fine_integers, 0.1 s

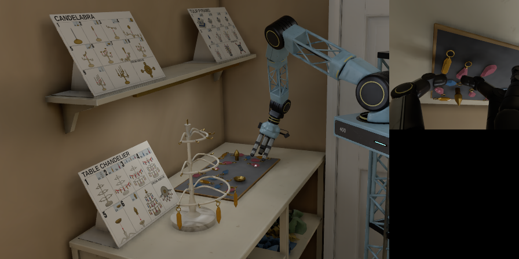R 197 -710 50, 33 -15 -93, 58 81 7, 27, tips 0 -27 158, 30 124 157, 0 24 161, -30 125 157. Base. Camera 1190 1318 788, -29 -92 -26, -95 31 -5
19682,-71012,5015,8627,26375,-637,2691,0,-2656,15784,3034,12436,15695,0,2365,16067,-3034,12484,15690,0,0,0

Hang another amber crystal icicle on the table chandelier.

18915,-73052,4207,7313,26847,-361,2699,0,-2593,15788,3034,12402,15742,0,2295,16060,-3034,12452,15747,-8,-2,1
